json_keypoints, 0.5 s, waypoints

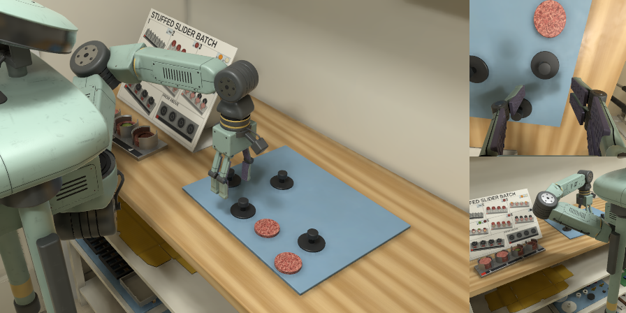R 548 -55 80, 0 1 -100, -99 -11 0, 72. Base. Camera -61 -776 757, 54 64 -54, 77 -64 2
{"arm": {"points": [548.5, -55.6, 200.2, 593.8, -49.8, 80.1, 502.6, -59.5, 80.2]}, "base": [0.0, 0.0, 0.000]}

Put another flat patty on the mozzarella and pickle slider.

{"arm": {"points": [555.1, -163.3, 182.2, 600.8, -158.3, 62.2, 509.6, -168.0, 62.1]}}
